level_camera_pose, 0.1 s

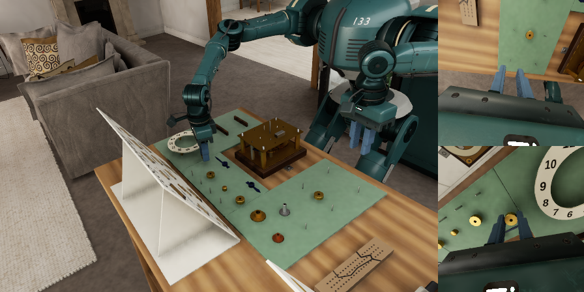R -106 589 826, 0 100 0, -28 0 96, 24. L 287 450 615, 0 100 0, -47 0 88, 22. Base. Camera 621, -6 56 83, 99 10 0
R474647456500600500472500596024 L572612404500600500453500588022 B500500500

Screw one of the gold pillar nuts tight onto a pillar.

R478638457499600501455499589001
